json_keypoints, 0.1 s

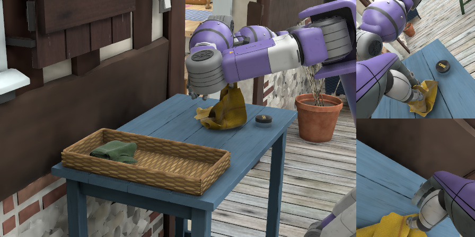R 565 -178 854, -4 0 -100, 99 -15 -4, 26, tips 15 26 124, 21 67 125, 4 68 125, -13 68 122. L 403 -52 952, 0 0 -100, -7 100 0, 0, tips 16 -39 126, 23 -51 126, 3 -50 125, -12 -47 122. Base. Camera -189 1675 1450, 39 -86 -32, -91 -41 1
{"right": {"points": [569.2, -177.8, 973.8, 541.8, -174.0, 854.7, 587.6, -181.2, 853.0], "thumb": [15.1, 26.0, 124.3], "index": [21.1, 67.0, 125.0], "middle": [4.1, 67.8, 125.1], "ring": [-12.7, 67.7, 121.8]}, "left": {"points": [402.8, -52.3, 1072.3, 402.1, -42.2, 952.3, 403.5, -62.1, 952.3], "thumb": [15.6, -39.0, 125.8], "index": [23.3, -51.0, 125.9], "middle": [3.4, -49.7, 125.0], "ring": [-12.3, -47.0, 122.0]}, "base": [0.0, 0.0, 0.000]}

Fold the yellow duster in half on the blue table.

{"right": {"points": [568.3, -176.7, 971.8, 540.7, -173.4, 852.8, 586.9, -179.9, 851.1], "thumb": [15.0, 25.3, 124.3], "index": [21.2, 67.4, 125.0], "middle": [4.2, 67.6, 125.0], "ring": [-12.7, 67.6, 121.9]}, "left": {"points": [402.8, -52.4, 1072.2, 402.1, -42.2, 952.2, 403.5, -62.2, 952.2], "thumb": [16.9, -61.9, 117.2], "index": [20.1, -37.9, 120.9], "middle": [4.6, -44.9, 122.9], "ring": [-12.3, -47.4, 121.6]}}
